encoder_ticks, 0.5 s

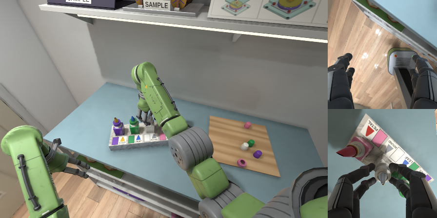R joints -19 25 73 13 123 144 14, 584 -24 135, 0 -1 -100, -62 78 0, 29, tips 19 -23 146, 18 22 146, -18 22 147, -18 -22 147. L joints 23 -39 96 61 74 -164 141, 395 334 74, 0 0 -100, 0 -100 0, 126, tips 18 74 147, 18 -74 147, -18 -74 147, -18 74 147. Torso joints 690. Base. Head -10 45. Camera 114 -13 669, 70 -12 -71, -17 -99 0
1830,2332,2879,2193,3446,3684,2205,29,19,-23,146,18,22,146,-18,22,147,-18,-22,147,2315,1606,3141,2742,2893,183,3649,126,18,74,147,18,-74,147,-18,-74,147,-18,74,147,690,0,0,2048,1935,2559

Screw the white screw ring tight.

1830,2331,2883,2189,3451,3677,1496,29,19,-22,146,18,23,146,-18,22,147,-18,-22,146,2315,1605,3142,2741,2893,182,3650,126,18,74,147,18,-74,147,-18,-74,147,-18,74,147,690,0,0,2048,1935,2559
